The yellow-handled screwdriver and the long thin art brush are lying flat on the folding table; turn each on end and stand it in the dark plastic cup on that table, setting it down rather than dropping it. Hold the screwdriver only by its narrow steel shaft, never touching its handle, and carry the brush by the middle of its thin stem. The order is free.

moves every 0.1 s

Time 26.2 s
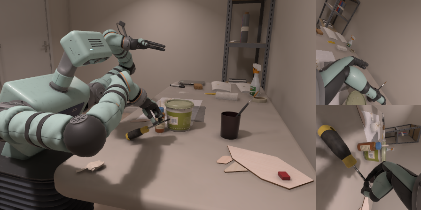C515 R503572462557579475541500591000t515530590i516544592m505538554e459552381 L498508525572514431432488427081t513510603i518411604m503411605e458538598

R500481506494493484500
R498482507494493484500
R497483508494493485500e503505504
R495484508495493484500e503507503
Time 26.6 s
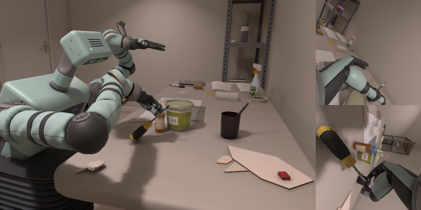C515 R504565465574563476531500595000t515530590i516544592m505538554e460551383 L498508525572514431432488427081t513510603i518411604m503411605e458538598

R494486507496493484500
R493487507496493484500
R492488507496492484500
R492490507497492484500
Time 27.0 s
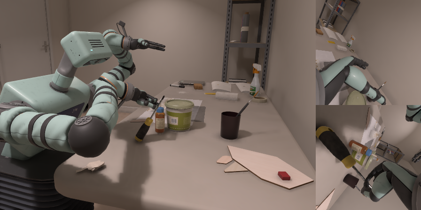C515 R501559469591538483519500598000t515530590i516544592m505538554e460554383 L498508525572514431432488427081t513510603i518411604m503411605e458538598

R492491506498492484500
R492492504498492484500
R492493503498492484500
R491493504499491485500
